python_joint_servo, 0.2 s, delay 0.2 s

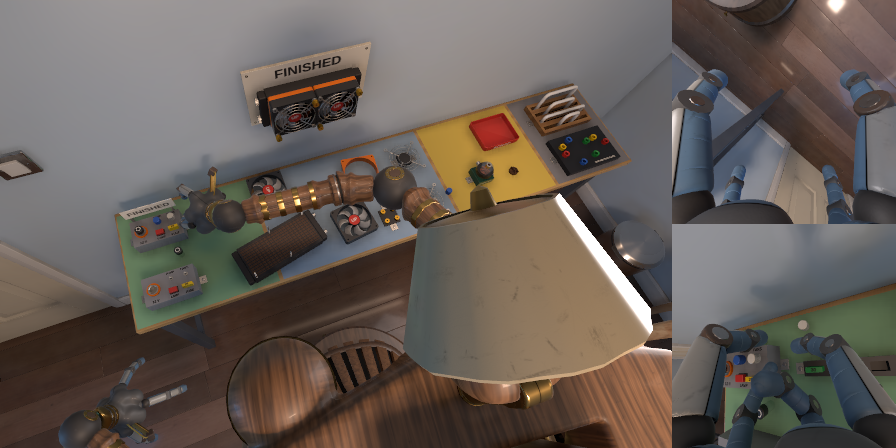R joints -14 72 -91 76 -146 62 65, 663 437 938, 53 42 -73, -57 -46 -68, 0, tips 0 -45 179, 27 0 179, 0 -26 113, -27 0 179. L joints -28 -44 79 106 57 -93 -40, 168 680 733, 18 -17 -97, -98 -6 -17, 195, tips 0 110 179, 110 0 179, 0 -110 179, -110 0 179. Torso joints 360. Base. Camera 75 211 2048, 37 -15 -92, -23 -97 7
right.servo_j([-0.248, 1.255, -1.589, 1.333, -2.542, 1.076, 1.129])
right.gripper.move(0.000)
right.move_thumb(0.000, -0.045, 0.179)
right.move_index(0.027, 0.000, 0.179)
right.move_middle(0.000, -0.026, 0.113)
right.move_ring(-0.027, 0.000, 0.179)
left.servo_j([-0.496, -0.765, 1.385, 1.847, 0.998, -1.624, -0.691])
left.gripper.move(0.195)
left.move_thumb(0.000, 0.110, 0.179)
left.move_index(0.110, 0.000, 0.179)
left.move_middle(0.000, -0.110, 0.179)
left.move_ring(-0.110, 0.000, 0.179)
torso.move(0.360)
base.move(0.000, 0.000, 0.000)

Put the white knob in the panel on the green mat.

right.servo_j([-0.197, 1.240, -1.598, 1.267, -2.517, 0.944, 1.015])
right.move_index(0.028, 0.000, 0.180)
left.servo_j([-0.497, -0.765, 1.385, 1.846, 0.998, -1.624, -0.691])
